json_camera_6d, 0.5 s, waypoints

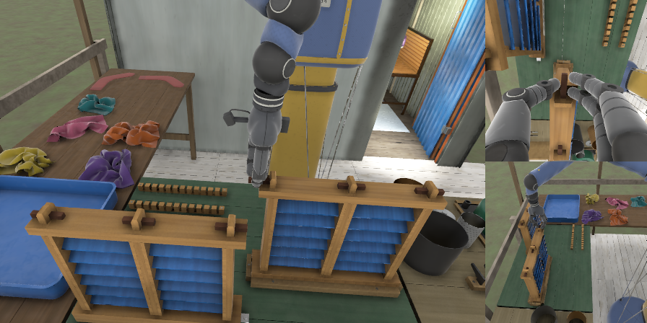R 34 27 691, -8 78 62, 6 -62 79, 14, tips 0 -23 177, 15 14 178, -15 14 178. Base. Camera 1613, 4 -80 -59
{"arm": {"position": [0.034, 0.027, 0.691], "rotation": [-0.995, -0.100, -0.007, 0.056, -0.615, 0.786], "gripper": 0.014, "thumb": [0.000, -0.023, 0.177], "index": [0.015, 0.014, 0.178], "middle": [-0.015, 0.014, 0.178]}, "base": [0.000, 0.000, 0.000]}

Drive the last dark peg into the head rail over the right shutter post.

{"arm": {"position": [0.003, 0.028, 0.690], "rotation": [-0.997, -0.073, 0.012, 0.053, -0.602, 0.796], "gripper": 0.018, "thumb": [0.000, -0.021, 0.177], "index": [0.015, 0.019, 0.178], "middle": [-0.015, 0.019, 0.178]}, "base": [0.000, 0.000, 0.000]}
